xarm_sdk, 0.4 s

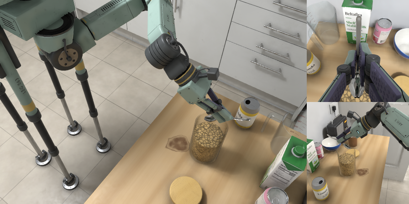R 788 71 232, 79 10 -61, 14 -99 1, 5. Camera 876 -412 842, -35 52 -78, 82 57 1
arm.set_servo_cartesian([788.3, 70.6, 231.6, 179.4, -52.5, 8.3])
arm.set_gripper_position(32)

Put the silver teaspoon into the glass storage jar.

arm.set_servo_cartesian([782.4, 69.5, 202.9, 179.5, -52.5, 8.1])
arm.set_gripper_position(3)
